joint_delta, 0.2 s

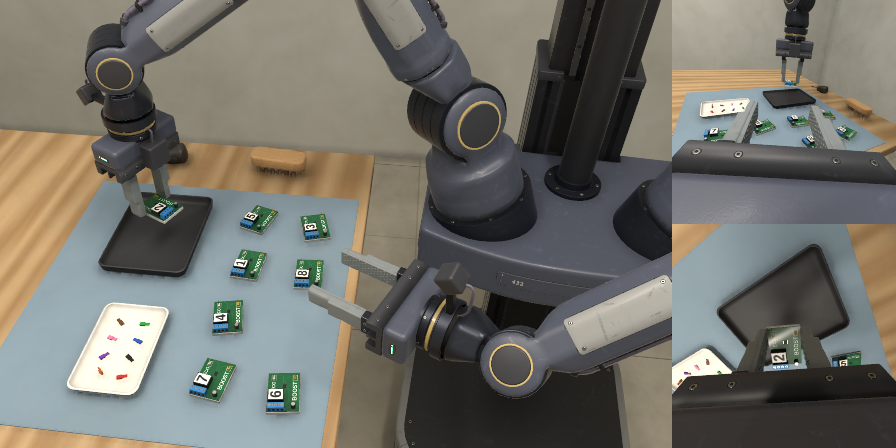R joints 52 14 -17 89 -5 58 -135, 219 -621 78, -1 0 -100, -93 36 1, 39. L joints -18 73 27 82 71 49 41, 363 -314 128, -35 -94 0, -94 35 1, 60. Torso joints 431. Camera 887 -199 692, -73 -16 -67, -21 98 0

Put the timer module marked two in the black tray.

R529543498494521458469485 L500500500500500501500500
